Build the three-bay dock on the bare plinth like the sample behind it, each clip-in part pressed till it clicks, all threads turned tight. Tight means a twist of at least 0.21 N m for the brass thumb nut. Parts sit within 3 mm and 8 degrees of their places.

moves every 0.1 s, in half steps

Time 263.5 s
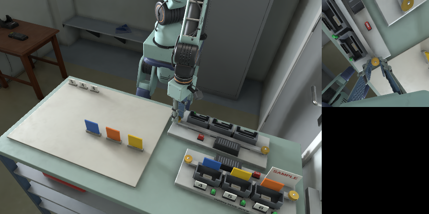C544 R526667409501600499430500429027e538535470

R500498500500612500500
R500498500500600500500
R500498500500582500500
R500498500500548500500
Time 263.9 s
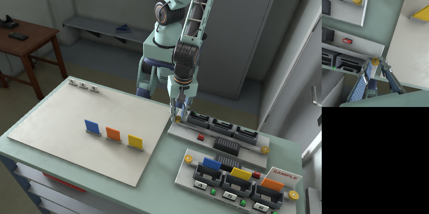C544 R526667409501600499401500489027e545537471

R500498500500516500500
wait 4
R500496500
hold
hold
R500496500500474500510
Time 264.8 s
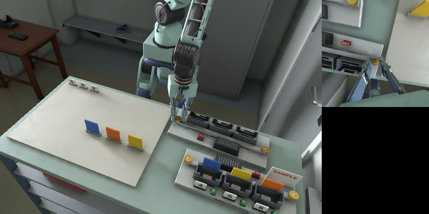C544 R526667409501600499401501489027e545537471

R500496500500444500507
R499498501500416500500
R500502503500396500500
R501500501500386500500
